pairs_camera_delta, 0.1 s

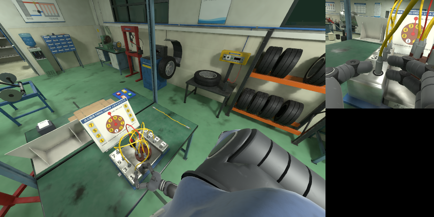R -175 443 755, -90 -21 38, 42 -61 67, 26, tips 0 -25 159, 15 24 160, -15 23 160. Base. Head -40 39. Camera 1732, 0 -77 -64

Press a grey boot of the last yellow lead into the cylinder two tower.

position x=+41 y=+0 z=-13 rotation rx=-2.9 ry=-1.3 rz=-4.4 grip=-1 thumb thumb_x=+0 thumb_y=+0 thumb_z=+0 index index_x=+0 index_y=+1 index_z=+0 middle middle_x=+0 middle_y=+0 middle_z=+0 | base forward=+0 left=+0 turn_left=+0.0 | head pan=+0.1 tilt=+0.0
